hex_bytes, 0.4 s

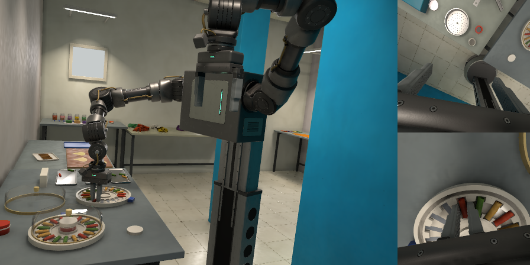R -393 482 1260, 0 100 0, -99 0 16, 14. L 42 23 740, 0 100 0, -66 0 75, 110. Base. Camera 509, 1 13 99, 100 -9 0

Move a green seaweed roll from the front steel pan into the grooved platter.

7AD80871C8027FC863DF2800800800800800800000800800800
